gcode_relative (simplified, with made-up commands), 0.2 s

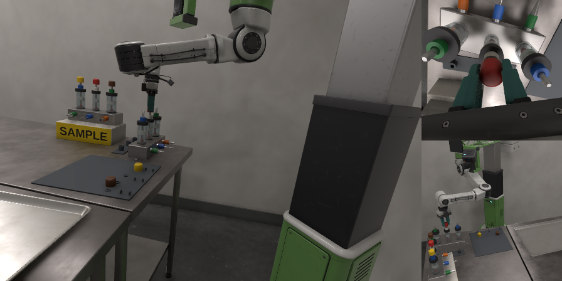R 765 160 217, 0 0 -100, -96 27 0, 30. Base. Camera -314 545 373, 79 -56 -24, -55 -83 12

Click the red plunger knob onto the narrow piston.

G91 G1 X0.9 Y0.2 Z3.0 A0.0 B0.0 C0.0 S18.2
